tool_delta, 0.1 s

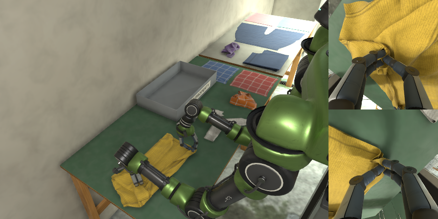R 98 974 896, 26 95 -19, 96 -27 -1, 0, tips 0 -6 145, 12 6 146, -12 6 146. L -158 974 700, 18 97 -13, -30 18 93, 0, tips 0 8 144, 12 -3 146, -12 -3 146. Base. Camera 1004, -3 62 78, 100 4 0

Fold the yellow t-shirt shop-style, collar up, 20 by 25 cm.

R499501501501501500501t500530481i500476488m500476487 L501501502499501500500t500473483i500523488m500521488 B500500500
